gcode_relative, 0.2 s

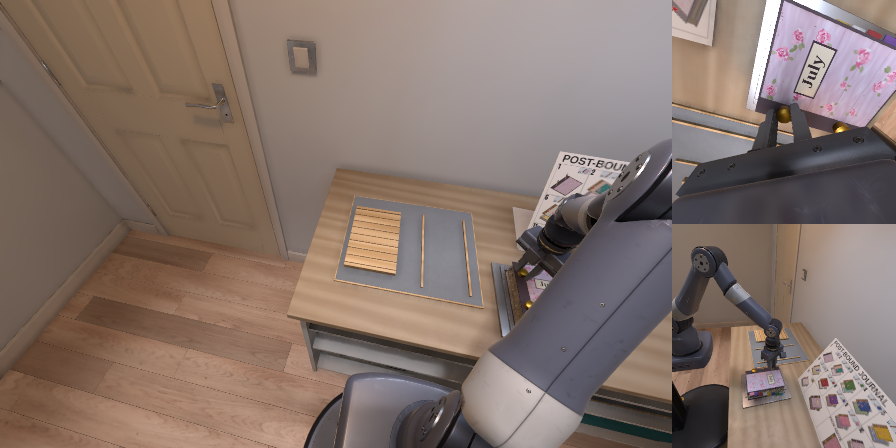R 492 -225 83, 0 -1 -100, -81 -58 0, 21. Base. Camera 16 170 731, 62 14 -77, 22 -97 0

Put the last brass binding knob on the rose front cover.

G91 G1 X0.0 Y0.0 Z0.0 A0.2 B-0.4 C-20.6 S0.0
